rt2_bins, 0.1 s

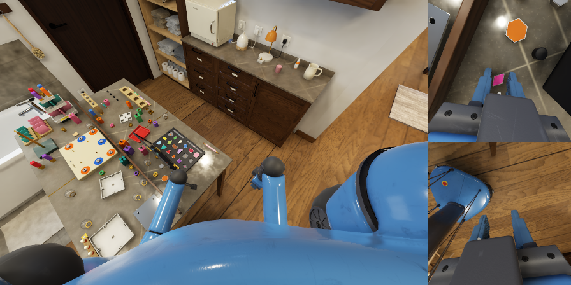R 295 -259 158, 8 -2 -100, 57 -82 6, 42. L 395 153 20, 18 25 -95, 82 -57 0, 28. Base. Camera 98 -13 890, 53 -10 -84, -18 -98 0

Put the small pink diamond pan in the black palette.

0 128 128 128 128 128 128 142 128 128 128 128 128 128 222 128 128 128
